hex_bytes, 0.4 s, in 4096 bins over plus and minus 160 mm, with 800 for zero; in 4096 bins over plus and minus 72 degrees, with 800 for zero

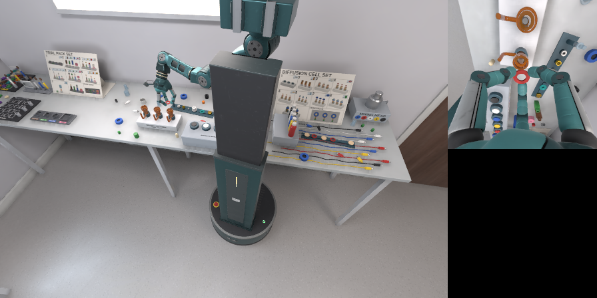R -358 807 999, 1 100 0, 55 0 84, 24, tips 0 -21 152, 17 10 152, -18 10 152. Base. Camera 986, -3 79 62, 100 3 0

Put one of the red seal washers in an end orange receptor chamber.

80F7ED8198008007F9F03800800800800800800800800800800800800
